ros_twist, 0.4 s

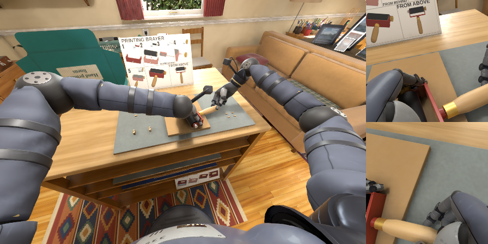R 553 -238 55, -63 50 -60, 76 21 -62, 11, tips 15 28 124, 15 66 125, 7 44 65, -9 40 58, -21 40 53. L 525 -122 52, 12 -46 -88, -97 -24 -1, 96, tips 17 23 118, 23 -105 124, 6 -99 127, -11 -109 120, -27 -102 103. Head -8 49. Camera 116 -11 463, 66 -10 -75, -14 -99 0

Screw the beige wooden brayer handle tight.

right_twist: {linear: {x: -0.001, y: -0.002, z: 0.001}, angular: {x: 0.07, y: -0.24, z: 0.00}}
right_gripper: {position: 0.013}
right_thumb: {thumb_x: 0.000, thumb_y: -0.033, thumb_z: 0.008}
right_index: {index_x: -0.005, index_y: 0.035, index_z: 0.010}
right_middle: {middle_x: 0.000, middle_y: 0.000, middle_z: 0.006}
right_ring: {ring_x: 0.000, ring_y: 0.000, ring_z: 0.000}
right_little: {little_x: -0.001, little_y: -0.003, little_z: 0.003}
left_twist: {linear: {x: 0.000, y: 0.000, z: 0.000}, angular: {x: 0.00, y: 0.00, z: 0.00}}
left_gripper: {position: 0.095}
left_thumb: {thumb_x: 0.000, thumb_y: 0.000, thumb_z: 0.000}
left_index: {index_x: 0.000, index_y: 0.000, index_z: 0.000}
left_middle: {middle_x: 0.000, middle_y: 0.000, middle_z: 0.000}
left_ring: {ring_x: 0.000, ring_y: 0.000, ring_z: 0.000}
left_little: {little_x: 0.000, little_y: 0.000, little_z: 0.000}
head: {pan: 0.00, tilt: 0.00}
